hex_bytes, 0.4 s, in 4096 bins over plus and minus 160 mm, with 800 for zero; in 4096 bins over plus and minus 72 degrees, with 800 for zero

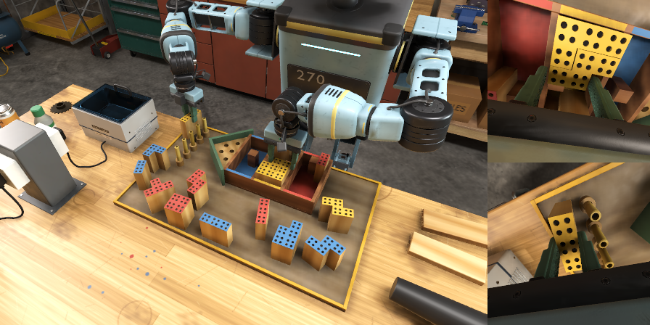R -201 702 935, 0 100 -1, 80 -1 -59, 26. L 105 694 698, -2 100 0, -90 -2 44, 60. Base. Camera 800, -1 71 71, 100 2 0

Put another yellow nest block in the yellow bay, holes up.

7FC878403800800800DD59957D16E28008037BAA04800800800
